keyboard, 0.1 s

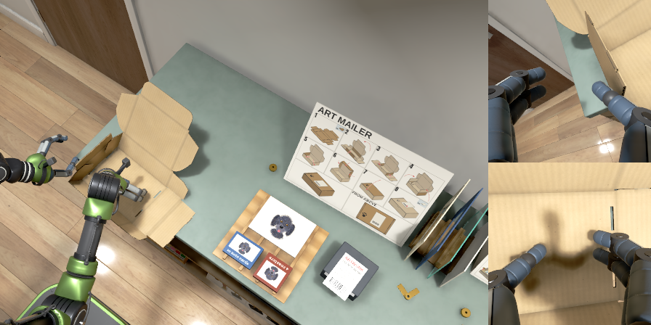R -356 1381 591, 35 91 22, 77 -15 -62, 55, tips 0 -37 146, 12 35 146, -12 35 146. L -542 1271 669, 43 47 77, 45 63 -64, 55, tips 0 36 145, 12 -36 147, -12 -36 147. Base. Camera 2207, 0 90 44, 100 0 0

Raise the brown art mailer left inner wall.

R> z11 L> d1 s3
